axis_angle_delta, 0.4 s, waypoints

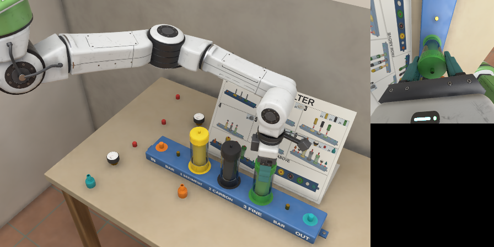R 593 -535 158, 0 0 -100, -97 -22 0, 59. Base. Camera -144 -689 1002, 65 35 -68, 45 -89 -3

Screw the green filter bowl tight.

position: 0.0 0.1 0.0; rotation: 0.44 0.39 0.81 0.1; gripper: 7.4
base: 0.0 0.0 0.0
